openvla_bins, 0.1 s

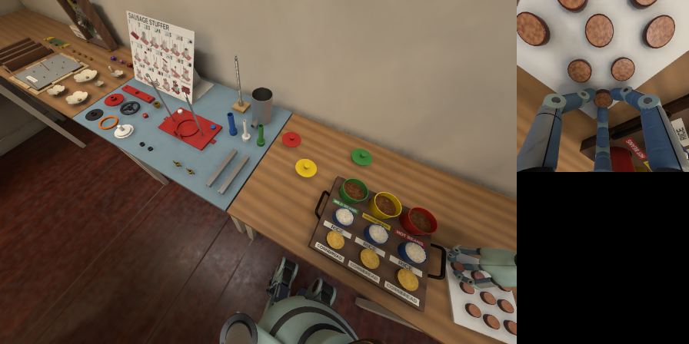R 605 283 516, 0 48 88, -100 -6 3, 25, tips 0 -20 146, 18 10 146, -18 10 146. Base. Camera 613, 0 -48 -88

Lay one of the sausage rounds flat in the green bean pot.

128 125 123 128 128 128 18 128 128 128 128 128 128 128 128 128 128 128 128
